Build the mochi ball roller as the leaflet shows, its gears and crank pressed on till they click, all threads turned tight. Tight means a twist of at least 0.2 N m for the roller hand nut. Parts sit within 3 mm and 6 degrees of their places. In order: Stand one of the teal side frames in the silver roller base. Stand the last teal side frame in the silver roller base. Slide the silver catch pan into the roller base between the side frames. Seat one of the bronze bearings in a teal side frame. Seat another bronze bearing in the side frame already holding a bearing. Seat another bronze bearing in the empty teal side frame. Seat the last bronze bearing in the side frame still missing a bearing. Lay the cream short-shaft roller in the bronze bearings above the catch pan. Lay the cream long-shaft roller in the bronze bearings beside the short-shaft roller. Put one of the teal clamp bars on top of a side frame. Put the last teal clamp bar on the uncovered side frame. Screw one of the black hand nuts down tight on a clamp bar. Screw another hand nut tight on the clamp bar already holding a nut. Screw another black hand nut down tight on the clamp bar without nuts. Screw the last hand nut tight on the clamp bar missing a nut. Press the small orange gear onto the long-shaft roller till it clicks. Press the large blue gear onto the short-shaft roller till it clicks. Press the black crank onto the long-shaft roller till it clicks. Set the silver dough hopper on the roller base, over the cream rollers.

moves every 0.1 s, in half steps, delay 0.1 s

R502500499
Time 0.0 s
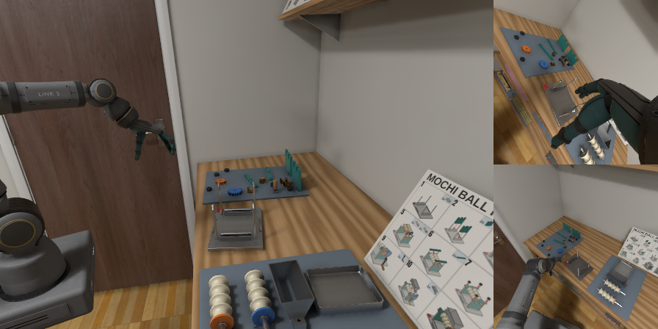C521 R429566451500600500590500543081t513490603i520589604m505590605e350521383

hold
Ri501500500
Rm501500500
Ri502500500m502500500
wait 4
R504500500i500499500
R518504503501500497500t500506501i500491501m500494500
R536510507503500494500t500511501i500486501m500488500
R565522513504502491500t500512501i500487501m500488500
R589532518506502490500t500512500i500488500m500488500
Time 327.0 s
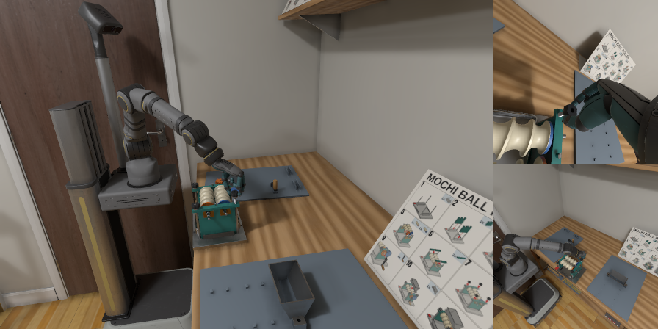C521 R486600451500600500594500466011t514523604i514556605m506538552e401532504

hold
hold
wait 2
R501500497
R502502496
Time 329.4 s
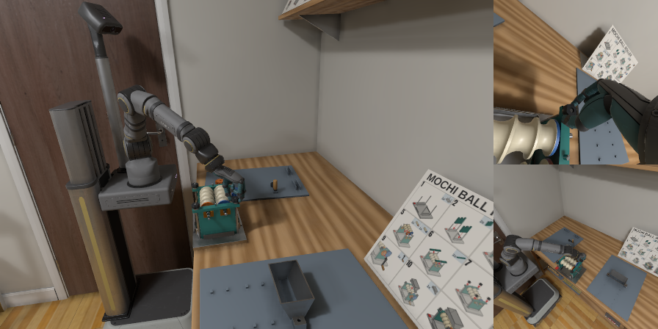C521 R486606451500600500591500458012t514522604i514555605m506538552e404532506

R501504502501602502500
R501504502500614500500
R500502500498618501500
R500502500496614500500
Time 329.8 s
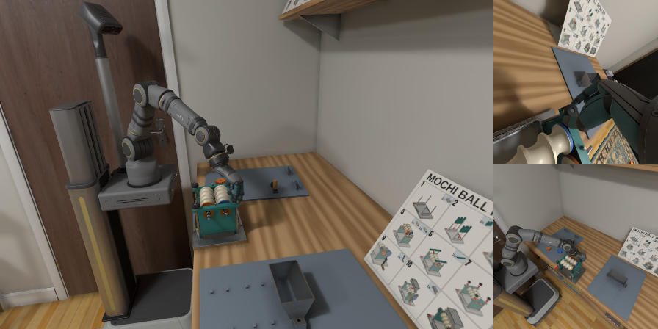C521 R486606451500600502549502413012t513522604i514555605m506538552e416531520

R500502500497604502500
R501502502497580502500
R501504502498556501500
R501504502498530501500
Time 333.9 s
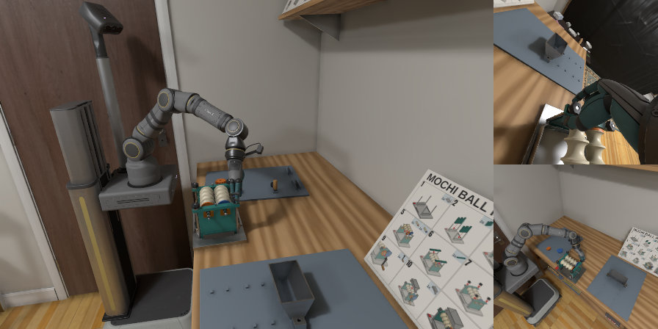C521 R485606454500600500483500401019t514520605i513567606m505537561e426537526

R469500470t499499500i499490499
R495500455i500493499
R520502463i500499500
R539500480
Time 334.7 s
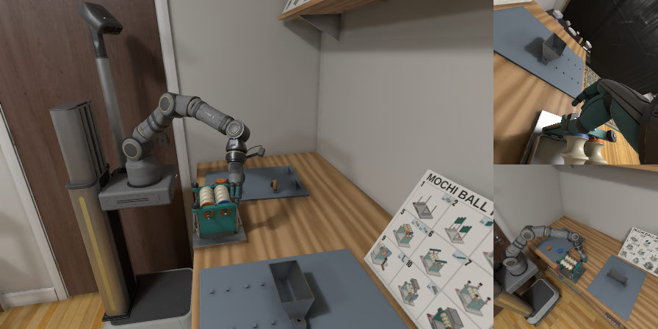C521 R490606450499600500483500401017t513518605i513559605m506537562e430543522

R480500537t500502500m500500501
R463500519t498499500
R452500509
R455500494i499493499
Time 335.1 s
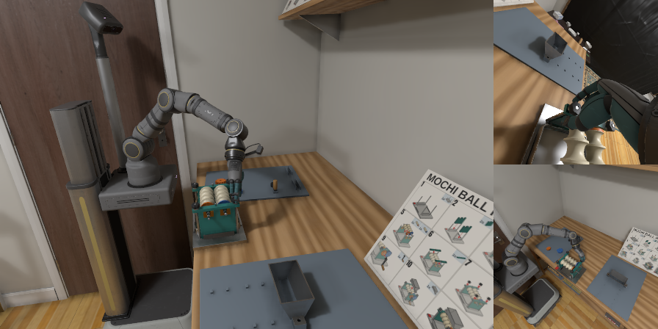C521 R485606454500600500483500401019t513520605i513567606m506537562e426537526

R470500469i499490499
R496500456
R520500463i500499500
R539500480
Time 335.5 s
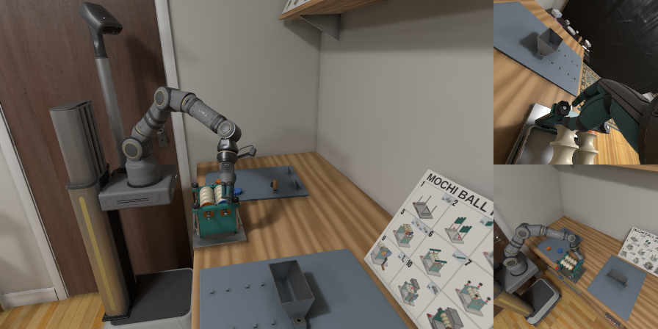C521 R483606449499600501483500401018t510517605i512558605m506537562e426538524

R548500491
R544500509t507506500i500501500
R531500533t509510499
R507500544t505508499
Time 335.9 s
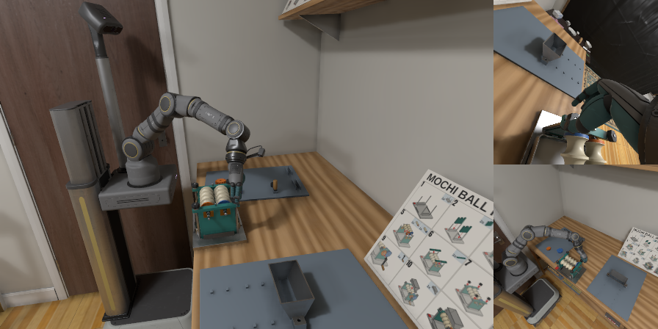C521 R490606450499600500483500401017t513519605i513559605m506537562e430543523

R480498537t501502500
R463500519t499499500
R452502509
R454500492t499499500i499493499
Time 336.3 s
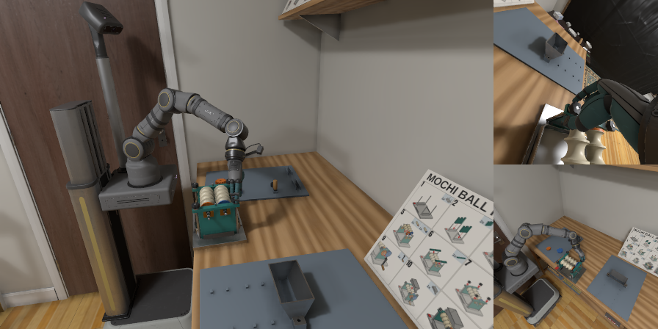C521 R485606454500600500483500401019t514520604i513567606m506537562e427538527

R469498470i499490499
R496500456i500493499
R520502463i500499500
R539500480
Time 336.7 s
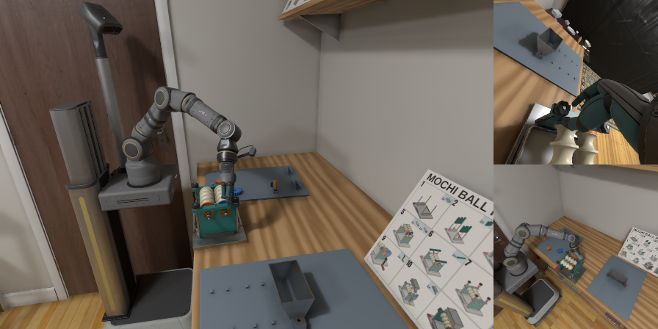C521 R483606449499600501483500401017t510517604i513557605m506537562e427539524

R548500491
R544500509t507506500
R530502531t509510500i500501500
R504500544
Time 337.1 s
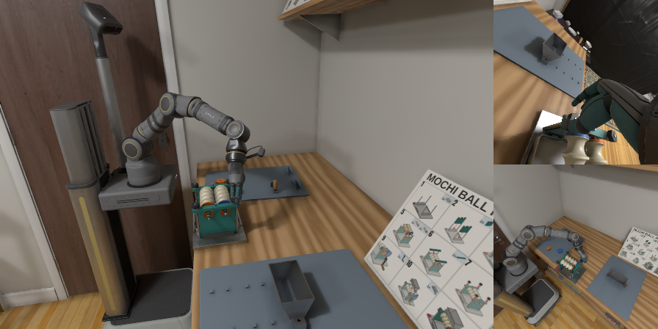C521 R490606450499600500483500401016t513519604i513559605m506537562e431543523

R480498537t501502500
R464498521t499499500
R452500509t498499500
R454500492i499492500
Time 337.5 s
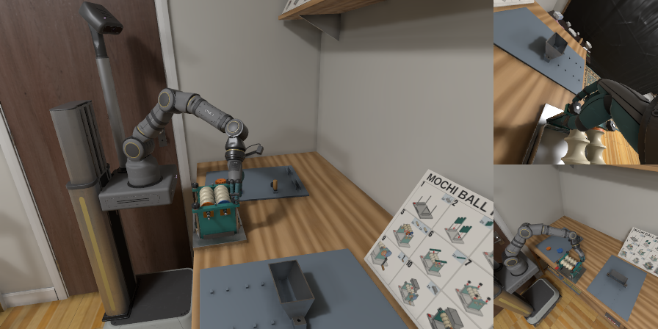C521 R485606454500600500483500401019t514520604i513567606m506537563e427538527

R470500469i499489499
R495500455i500492499
R520502463i500499500
R537500481i500502500
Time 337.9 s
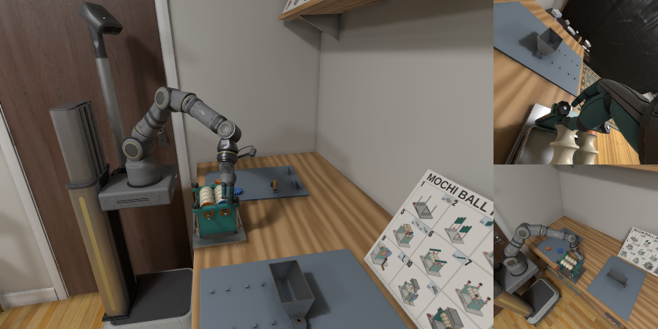C521 R483606449499600501483500401017t510517605i513556605m506537562e427539524

R548500491
R544500509t508506500
R531500530t510510500
R506500543
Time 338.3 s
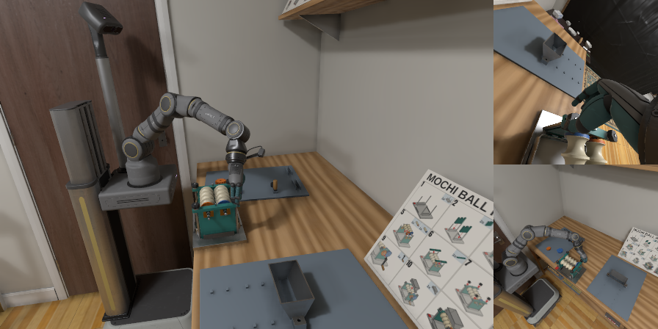C521 R490606450499600501483500401016t513519605i513559605m506537563e431543523

R481498539t500501500
R473500520e475472512
hold
R485500506t499499500i499493500
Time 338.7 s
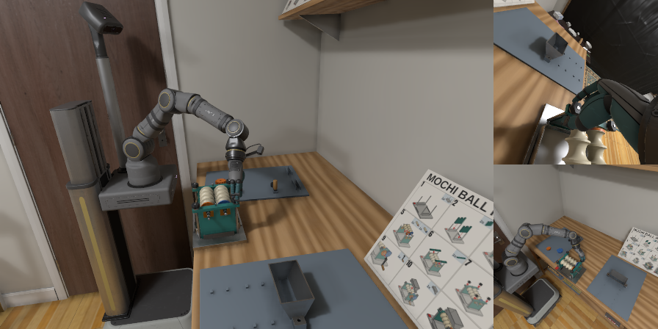C521 R487606454500600500483500401019t513520605i514567606m506537563e428539526

Ri499490499
Ri499488499
Ri500485498
Ri500484498
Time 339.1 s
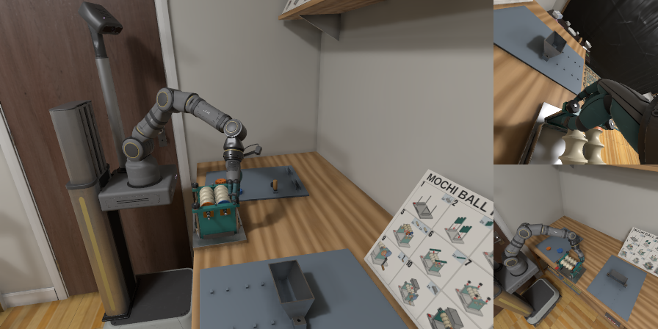C521 R486606454500600500483500401020t513520605i512568606m506537563e427538526

R491502505i501483498
R476500507i502481497
R469500495i502481497
R476500470i503483496
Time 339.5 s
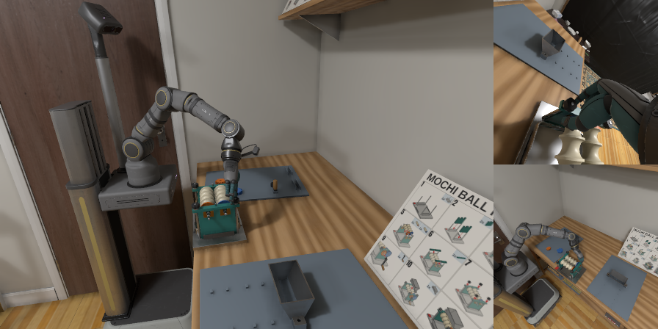C521 R483606454500600500483500401015t513520605i512558605m506537562e425536526

R498500457i502488497
R520500463i501497499
R537500481i499508502
R548500491i499511503
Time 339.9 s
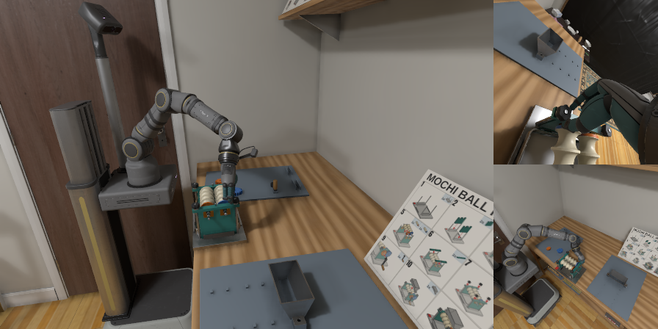C521 R484606449499600501483500401016t506514605i514549603m506537563e428540523

R544502509t508507500i499510502
R530502531t508510499
R504500544t504507499
R481498539t500501500
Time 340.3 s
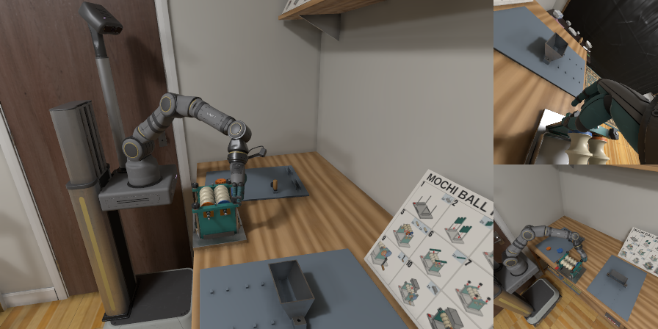C521 R490606453500600500483500401014t514521604i513559605m506537563e430542524

R464498521
R452500509
R454500492t499499500i499492499
R470500469i499489499
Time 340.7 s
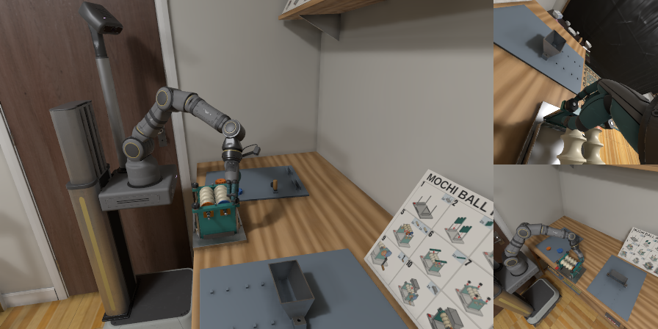C521 R483606455500600500483500401017t513520605i513563606m506537563e425537527

R496500456
R520502463i500499500
R537500481i500502500
R548500491
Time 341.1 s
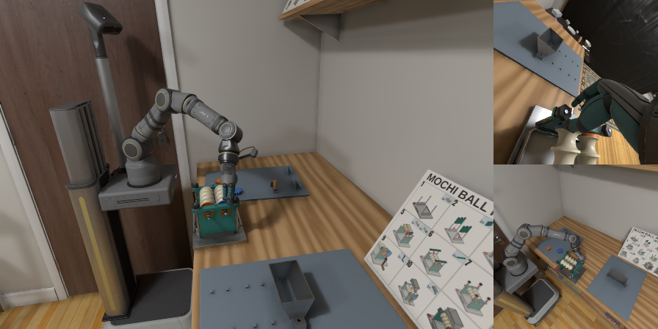C521 R484606449499600501483500401020t506514604i513558605m506537563e428540523

R544500509t508506500
R531500530t509510500
R504500544
R480498537t500502500
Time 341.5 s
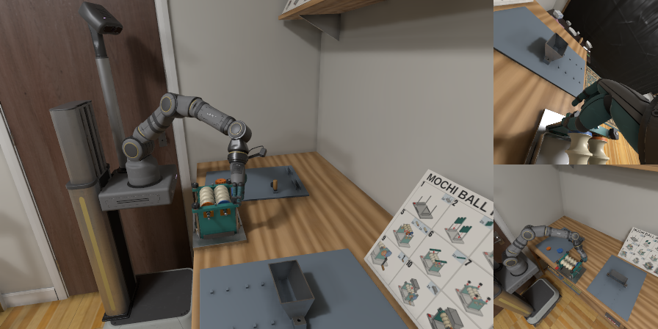C521 R490606453500600500483500401015t514520605i513559605m506537563e430542524

R464500521t499499500
R452502509t498499500
R454500492t499499500i499492500
R470500469i499490499
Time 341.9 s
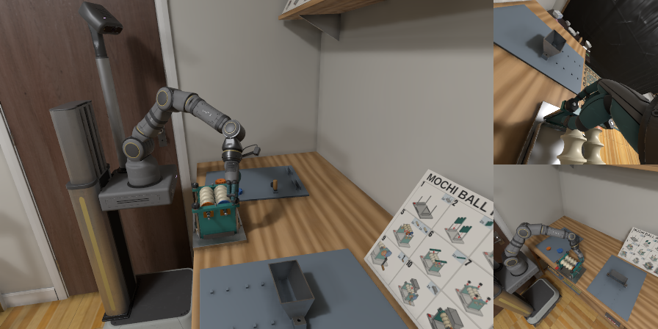C521 R483607454500600500483500401017t513520605i513563606m506537563e426537527

R496500456i500494499
R520502463i500499500
R537500481i500501500
R548500491
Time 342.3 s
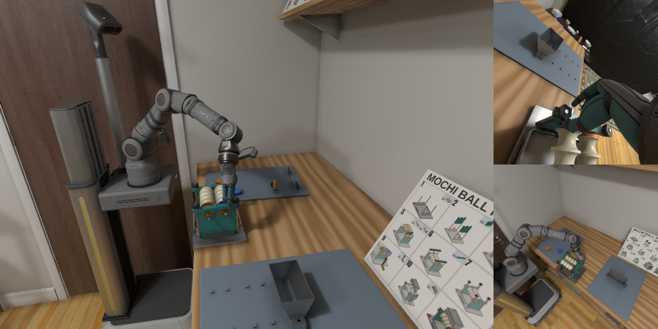C521 R484607449499600501483500401020t506515605i513558605m506537563e428540523

R544500509t508506500i500501500
R532500532t509510499
R507500544
R480498537t500501500
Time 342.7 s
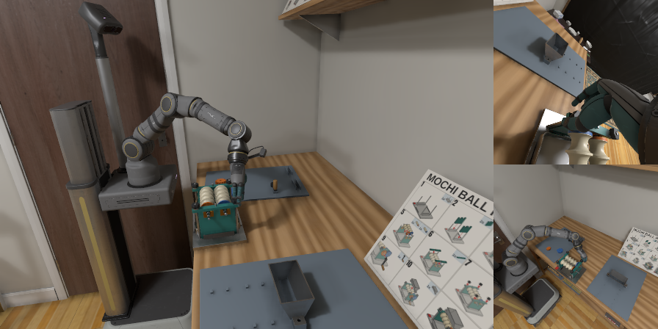C521 R490607453500600500483500401015t514521604i513559605m506537563e430542524

R461500520
R451500507
R451500491i499493499
R469500470i499490499
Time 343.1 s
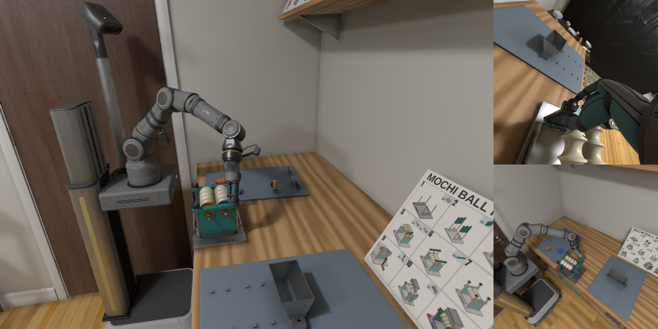C521 R483607454500600500483500401018t513520605i513563606m506537563e426537527

R496500456i499492499
R520500463i499499500
R539500480i500501500
R548500491
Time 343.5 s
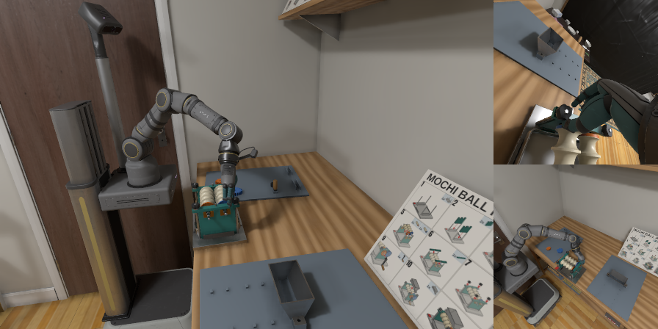C521 R484607449499600501483500401021t507514605i512558605m506537563e428540523

R544500509t507506500i500501500
R530500531t509510499
R504500544t505508499
R480498537t501502500
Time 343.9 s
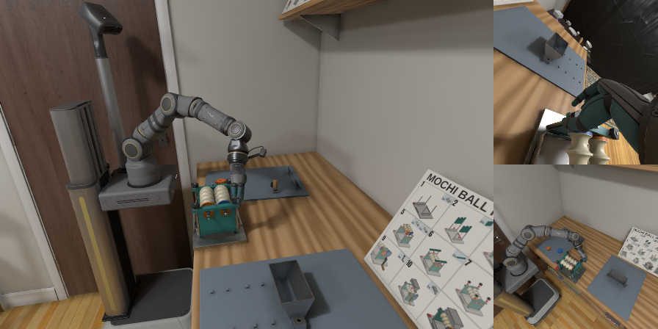C521 R490607453500600500483500401014t514521604i513558605m506537563e430542524

R463500519t499499500
R452500509
R451500491i499494499
R467498471i499490499
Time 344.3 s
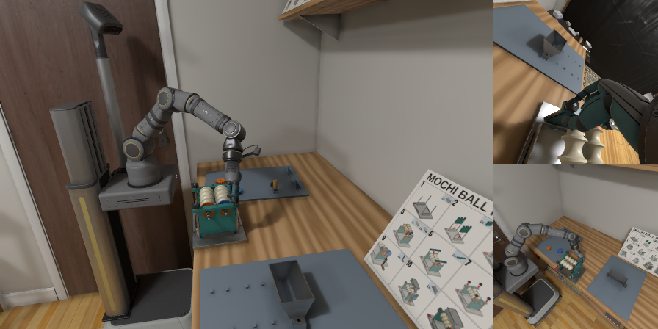C521 R483607454500600500483500401018t513520604i513563606m506537563e426537527

R494500457i500492499
R520502463i499498500
R539502480i500501500
R548500491
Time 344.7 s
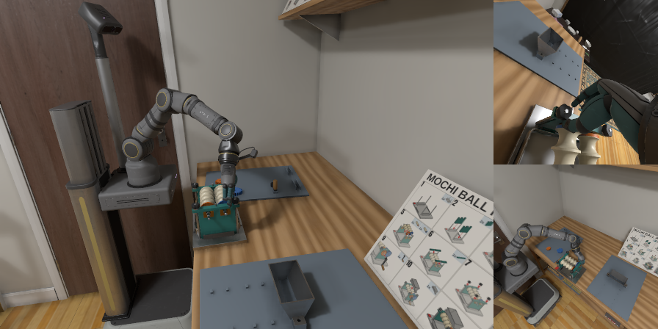C521 R484607448499600501483500401020t506515604i512558605m506537563e428540523

R547500510
R532500532t510510500
R504500544t505507500
R480498537t501502500
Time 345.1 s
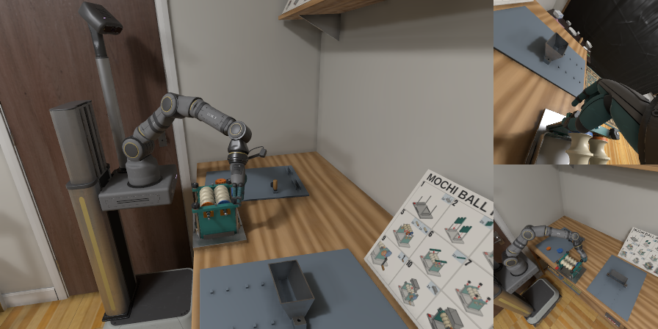C521 R490607453500600500483500401015t514520604i513559605m506537563e431542525

R472498512t499499500
R476500486
R478500478
Ri497496499
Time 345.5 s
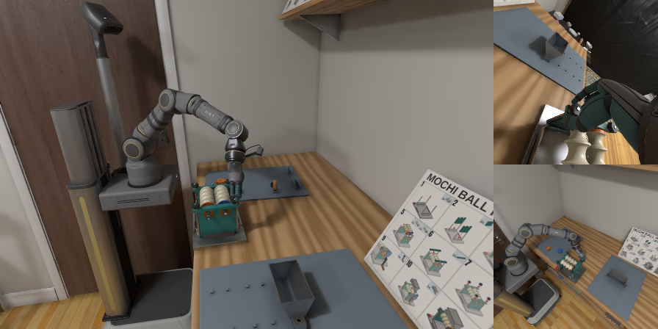C521 R487607452500600500483500401017t513520604i513561605m506537563e428540525

Ri499497500
Ri500499500
hold
Ri500501500
R500500500500496500500
R500500500500490500500
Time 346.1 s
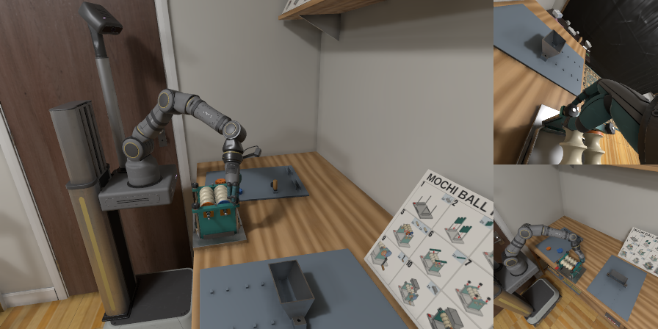C521 R486607452500600500483500401016t513520604i513559605m506537563e428540525

R500498500500486500500
R502498499499486498500
hold
R500500500500496500500
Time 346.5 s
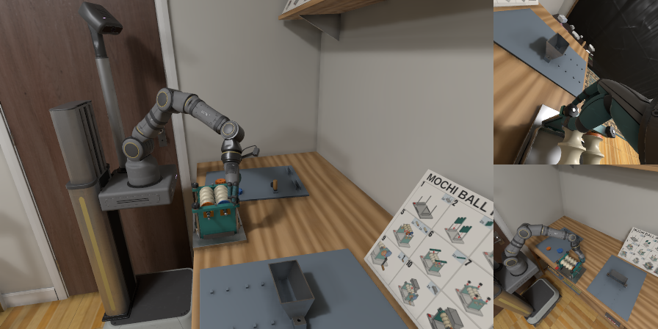C521 R486607451500600500491500400016t513520604i513559605m506537563e427538525

R500500500
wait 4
R499500498
hold
hold
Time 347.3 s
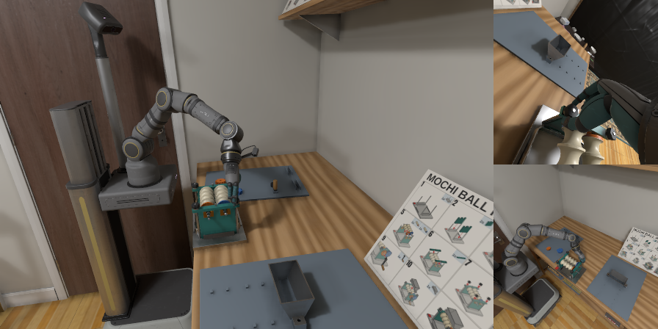C521 R486607451500600500492500400016t513519604i513559605m506537563e427538525

hold
Rt499503500i500497500
Rt499504500i500496500
Ri500495500
R500498500t500499500i500495500
Rt500507498i501493498
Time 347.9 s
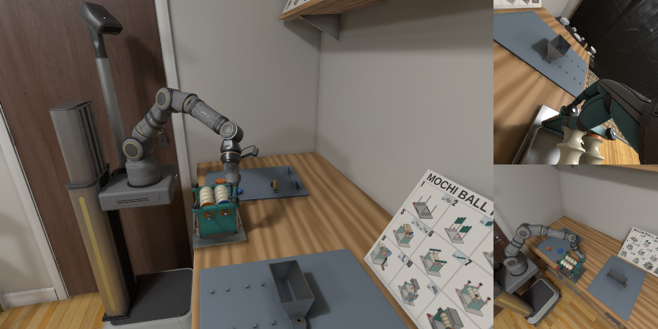C521 R486607451500600500492500400013t513520605i512556606m506537563e427538525

Rt502523492i504479492m500500498
Rt504536484i506468483m500500497
Rt505538481i507465480
Rt504538480i506465479m500500497
hold
Rm500500497
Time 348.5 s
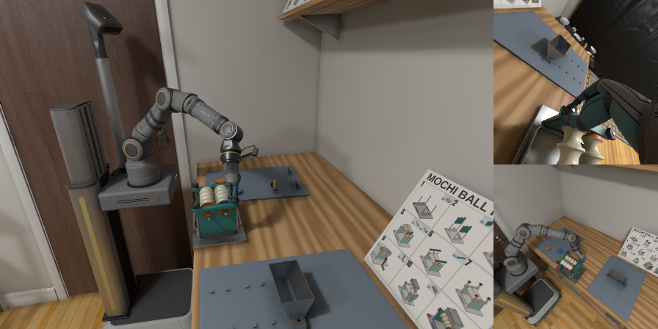C521 R486607451500600500492500400010t513524604i513554605m506537558e427538525

R500500500500502500500
R500500500500520500500
R500500500500540500500m500500498e521524492
R500498500500552500500
R500500500500554500500
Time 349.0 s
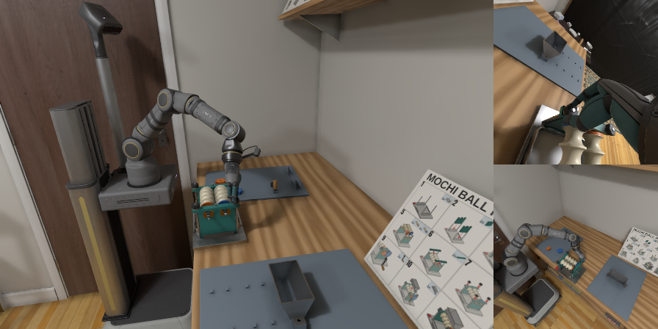C521 R486607451500600500477500403009t511524604i514554605m506537556e430542524

R499500498500552500500t508537481m500500498
R497498499500550500500
R497498502500546500500t513537481m500501498
R497498502500540500500
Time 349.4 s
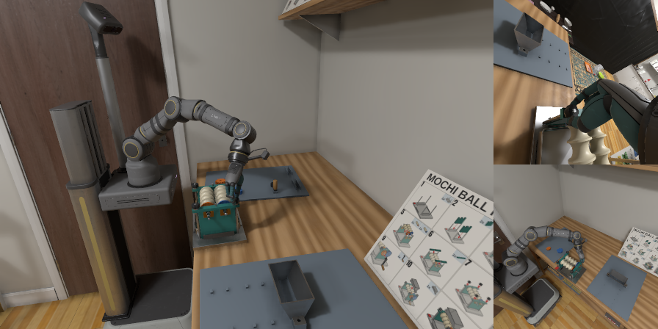C521 R486607451500600500447500415008t505525603i515554605m506537554e435550521

R497498502500534500500
R497498502502528499500t516537481
R497498502503518501500
Rt517537480i505466480
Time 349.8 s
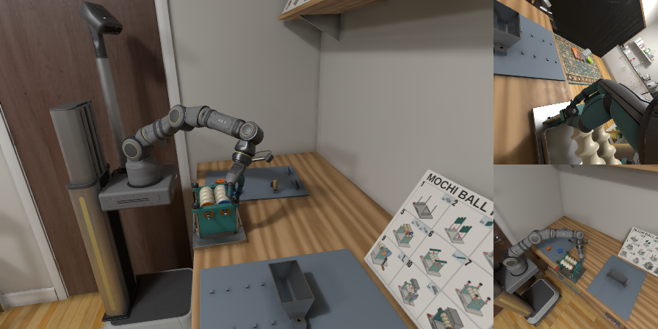C521 R486607451501600500431500428009t505525603i515553605m506538553e438556517

hold
hold
R498498501500500500500
Rt517538479i506466480
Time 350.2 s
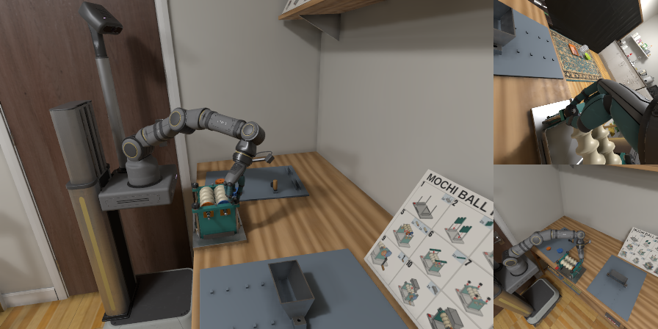C521 R486607451500600500430500429009t507524603i515554605m506538553e438557517

hold
hold
Rt514534483i505470484
Rt506516496i502486496
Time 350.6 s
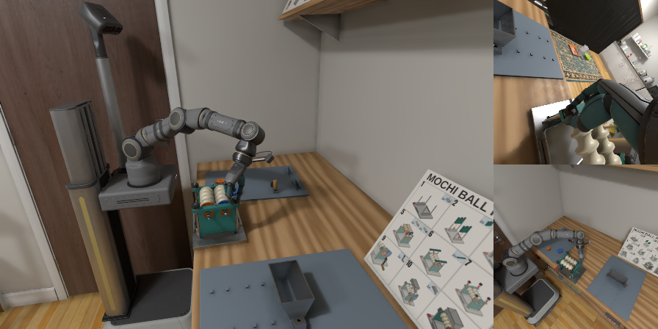C521 R486607451500600500430500429010t510523604i514554605m506538553e438556517

Rt499500500i501500500
Rt499499500i500501500
Rt500499500i500501500
Rt500499500i499502500
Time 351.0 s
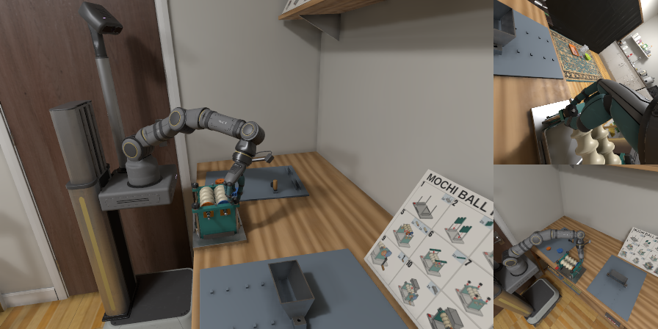C521 R486607451500600500430500429014t508521604i515556605m506538553e438557517

Rt501497499i500503499
hold
Rt501497500i500502500m500500501
Rt502498501i499501501m500499504
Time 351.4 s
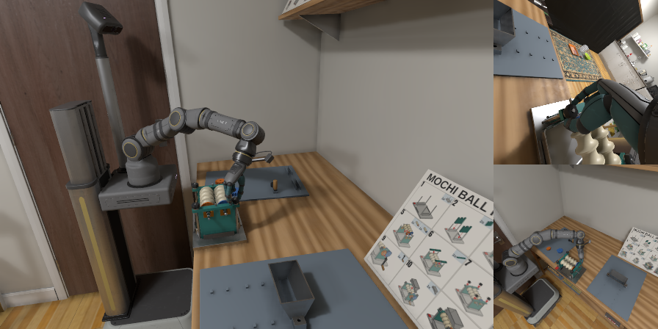C521 R486607451500600500430500429018t509518603i514559604m506538553e438557517

Rt503500501i499500501m500498506
Rm500499506
Ri499500500m500500505
Rt501501500m499500504
